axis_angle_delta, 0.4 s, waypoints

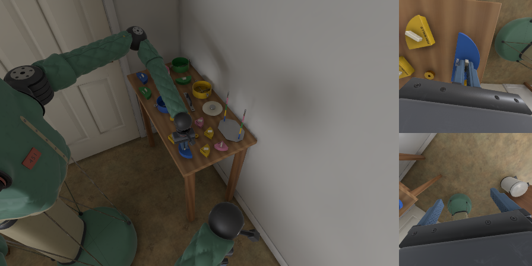R 761 -309 325, 0 0 -100, 0 -100 0, 110. L 656 257 63, 0 0 -100, -96 -28 0, 7. Base. Camera 671 -508 1129, 5 63 -78, 100 -6 2

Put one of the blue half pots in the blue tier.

right position: -0.1 0.0 0.1
left position: -1.7 6.7 3.7; rotation: 0.02 0.01 1.00 19.3; gripper: 0.0
base: 0.0 0.0 0.0
